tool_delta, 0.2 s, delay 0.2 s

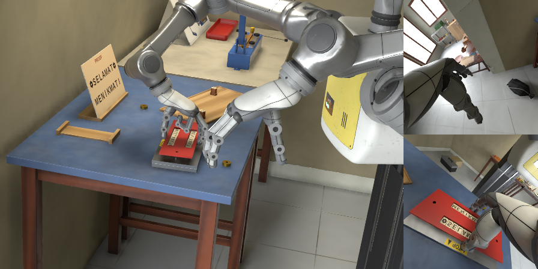R 11 767 1749, 1 100 2, 99 -1 -13, 85, tips 11 2 134, 26 103 136, 7 103 135, -11 46 60. L 119 482 1038, 0 100 0, 99 0 16, 104, tips 9 10 133, 25 -112 135, 6 -113 135, -11 -113 131. Base. Camera 815, 3 40 92, 100 -9 0

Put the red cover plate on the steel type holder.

R499500507500500500485t501519500i499491501m500489499r500499500 L500500500500500500500 B500500500
